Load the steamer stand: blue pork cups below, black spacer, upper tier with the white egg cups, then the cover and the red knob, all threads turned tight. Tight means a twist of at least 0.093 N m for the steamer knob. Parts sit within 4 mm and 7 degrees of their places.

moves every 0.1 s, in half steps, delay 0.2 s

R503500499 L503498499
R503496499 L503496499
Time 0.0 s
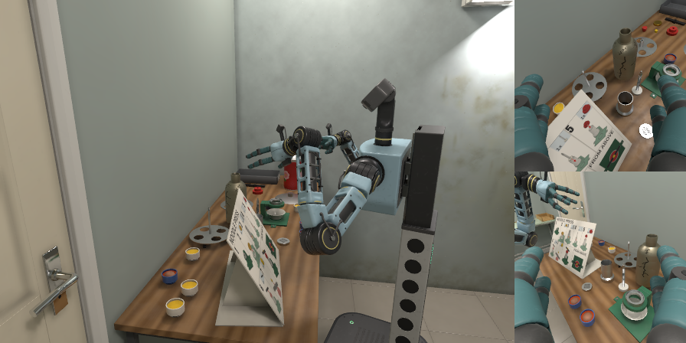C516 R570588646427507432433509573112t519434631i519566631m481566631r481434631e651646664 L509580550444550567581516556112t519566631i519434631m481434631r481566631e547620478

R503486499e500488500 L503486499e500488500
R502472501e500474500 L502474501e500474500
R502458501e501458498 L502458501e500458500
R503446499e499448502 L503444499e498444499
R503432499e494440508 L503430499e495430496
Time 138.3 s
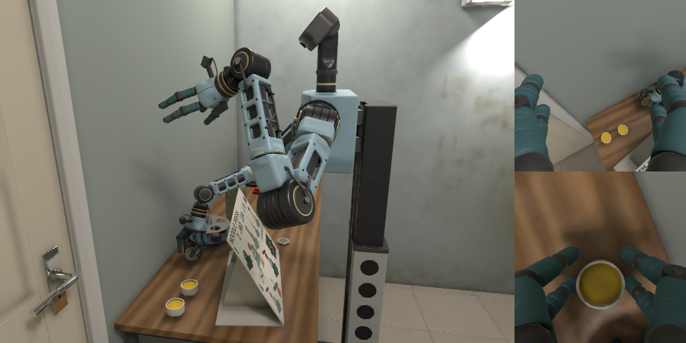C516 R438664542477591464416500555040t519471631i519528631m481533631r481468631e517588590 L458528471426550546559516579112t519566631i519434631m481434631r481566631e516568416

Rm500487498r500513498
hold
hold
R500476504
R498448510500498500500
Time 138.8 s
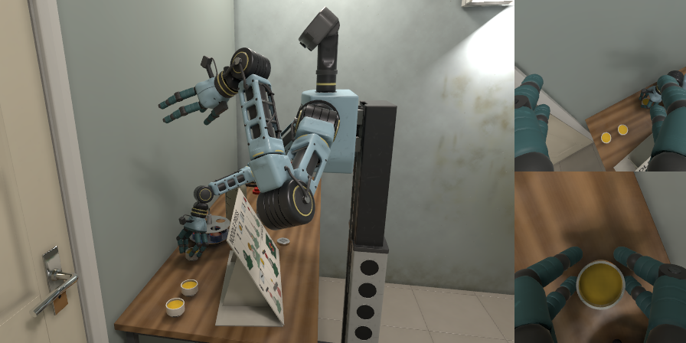C516 R438664542477591464416500555030t519475630i519521629m481532631r481469631e517588590 L458528471426550546559516579112t519566631i519434631m481434631r481566631e516568416

R491414527
R489394543499500502500e500490563
R492384560499512502500
R500382567500526500500
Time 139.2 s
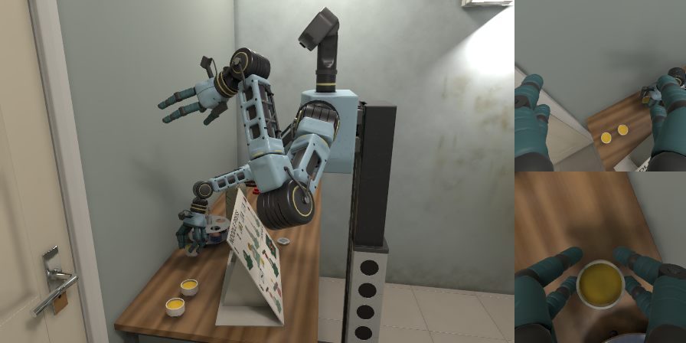C516 R437656544477591464416500554029t519475630i519521629m481532631r481469631e518588596 L457528471426550546559516579112t519566631i519434631m481434631r481566631e516568416

R510392565500538500500
R516402561500546500500
R521416554500548500500
R521424552500550500500
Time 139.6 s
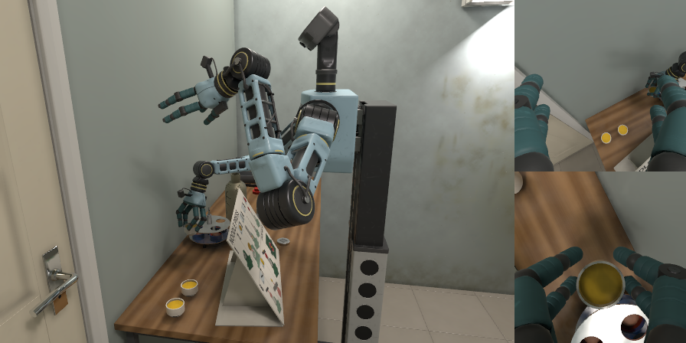C516 R437638554472591468424500565029t519475630i519521629m481532631r481469631e521588607 L457528471426550546559516579112t519566631i519434631m481434631r481566631e516568416

R522432551498550499500
R520436552498552499500
R520440552498552499500
R518442555501552498500
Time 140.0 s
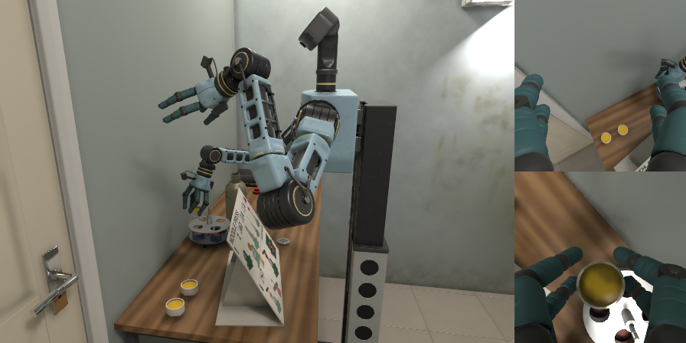C516 R440626562464590476445500583029t519475630i519521629m481532631r481469631e526589613 L457528471426550546559516579112t519566631i519434631m481434631r481566631e516568416

R516446559501550498500e507496520
R513450562500550500500
R509460567500552500500
R506470570500552500500
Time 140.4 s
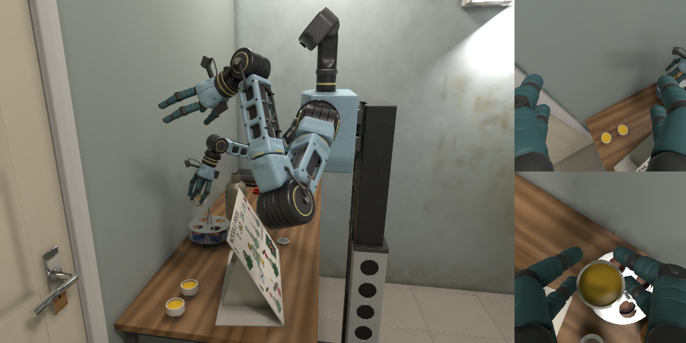C516 R442618570460590486467500594029t519475630i519521629m481532631r481469631e527589615 L457528471426550546559516579112t519566631i519434631m481434631r481566631e516568416

R503488571500552500500
R500506567500550500500
R500528561500550500500
R498544556503550499500
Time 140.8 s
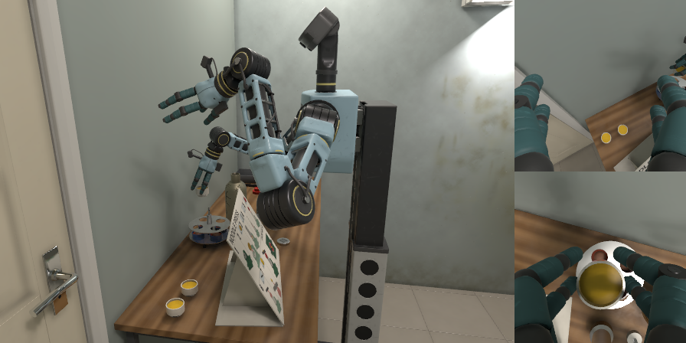C516 R443613582457590499498501600029t519475630i519521629m481532631r481469631e530589618 L457528471426550546559516579112t519566631i519434631m481434631r481566631e516568416

R498558551503550499500
R498570547502550501500
R498578540500548500500e510512482
R498580536500546500500e506512481
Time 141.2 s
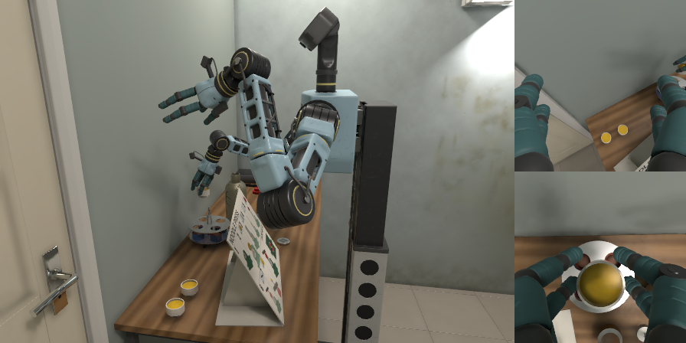C516 R442620591459591511526500597029t519475630i519521629m481532631r481469631e532592616 L457528471426550546559516579112t519566631i519434631m481434631r481566631e516568416

R499574528500540500500e502510479
R500562522502534501500e500510480
R501540513e500506485
hold
